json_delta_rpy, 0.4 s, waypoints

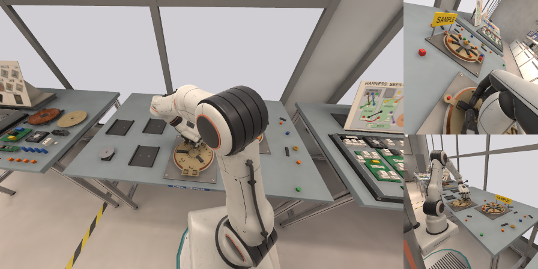R 505 116 33, 0 1 -100, -25 -97 -1, 1, tips 24 50 154, 26 81 156, 9 64 89, -14 60 80, -31 59 72. Base. Head -8 47. Camera 20 146 631, 68 -10 -73, -14 -99 0

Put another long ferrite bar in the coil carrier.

{"arm": {"position": {"x": -0.3, "y": -0.5, "z": -9.1}, "thumb": {"thumb_x": 1.3, "thumb_y": 11.7, "thumb_z": -5.3}, "index": {"index_x": 2.1, "index_y": -10.9, "index_z": -5.7}, "middle": {"middle_x": 0.0, "middle_y": 0.1, "middle_z": 0.0}, "ring": {"ring_x": -0.2, "ring_y": 0.3, "ring_z": -0.2}, "little": {"little_x": 0.8, "little_y": -0.7, "little_z": 0.7}}, "base": {"forward": 0.0, "left": -0.2, "turn_left": 0.0}, "head": {"pan": 0.1, "tilt": 0.1}}
